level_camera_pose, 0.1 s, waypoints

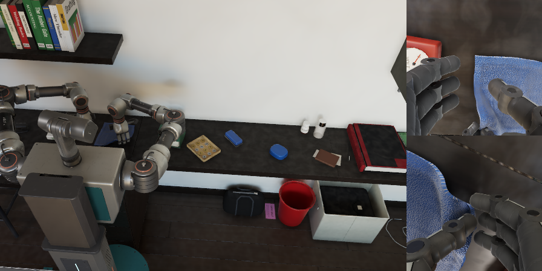R -412 1435 1381, 0 100 0, 41 0 -91, 0, tips 0 -6 143, 23 5 145, 0 12 146, -23 6 144. L -580 1362 1369, 0 100 0, 11 0 99, 29, tips 0 24 145, 23 -23 146, 0 -23 146, -23 -23 146. Base. Camera 1476, 1 71 70, 100 -2 0
R397859595500600500541500409000t500500500i500500500m500500500r500500500 L355841592500600500511500599029t500500500i500500500m500500500r500500500 B500500500

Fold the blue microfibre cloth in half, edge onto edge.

R398860594500600500541500409000t500503498m500494498 L355841592500600500512500599030 B500499500
